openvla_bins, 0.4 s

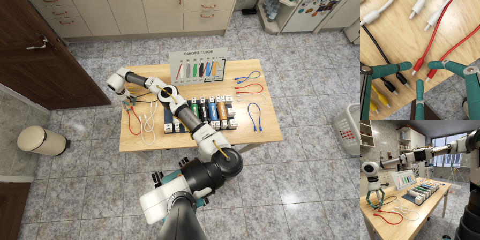R -361 -102 1182, 0 36 93, -89 42 -16, 36, tips 0 -24 200, 21 12 200, -21 12 200. Base. Camera 1121, 0 -36 -93

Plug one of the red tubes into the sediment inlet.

126 136 151 128 128 128 52 128 128 128 128 128 128 128 128 128 128 128 128
